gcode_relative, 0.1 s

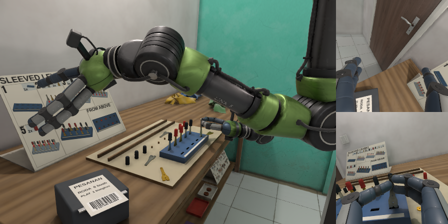R 393 -98 86, 100 6 5, 7 -99 -15, 0, tips 0 -8 129, 12 8 131, -12 8 131. L 509 474 261, 65 57 -50, 75 -58 32, 126, tips 0 75 145, 12 -74 147, -12 -74 147. Base. Camera 109 739 364, 44 -86 -27, -88 -47 4

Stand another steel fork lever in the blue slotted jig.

T1 G91 G1 X-0.2 Y2.0 Z-0.9 A-1.9 B-0.2 C0.0 S0.0
